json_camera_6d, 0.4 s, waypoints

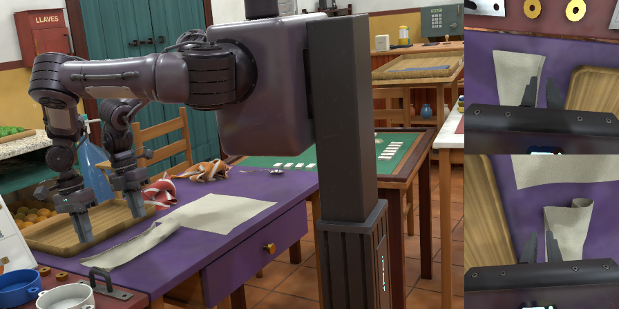R -254 159 1491, 26 96 12, 78 -13 -62, 14. L -361 206 1353, 25 96 13, -77 12 62, 14. Base. Camera 1341, -11 -96 -24
{"right": {"position": [-0.254, 0.159, 1.491], "rotation": [0.578, -0.255, 0.776, 0.775, -0.127, -0.619], "gripper": 0.014}, "left": {"position": [-0.361, 0.206, 1.353], "rotation": [-0.581, 0.255, -0.773, -0.774, 0.119, 0.621], "gripper": 0.014}, "base": [0.000, 0.000, 0.000]}

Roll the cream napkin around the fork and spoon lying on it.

{"right": {"position": [-0.235, 0.127, 1.464], "rotation": [0.577, -0.255, 0.776, 0.807, 0.033, -0.589], "gripper": 0.060}, "left": {"position": [-0.341, 0.172, 1.327], "rotation": [-0.580, 0.263, -0.771, -0.806, -0.046, 0.590], "gripper": 0.054}, "base": [0.000, 0.000, 0.000]}
